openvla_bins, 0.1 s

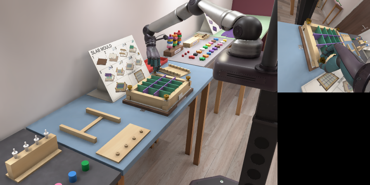R 101 -143 1615, -1 90 44, 24 43 -87, 18, tips 15 30 124, 24 63 125, 5 63 125, -10 40 61, -21 40 56. Base. Camera 1524, 1 -90 -44

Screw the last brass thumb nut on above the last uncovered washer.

128 128 128 128 156 142 8 128 127 128 128 129 128 128 129 128 128 128 127 127 128 127 128 128 128
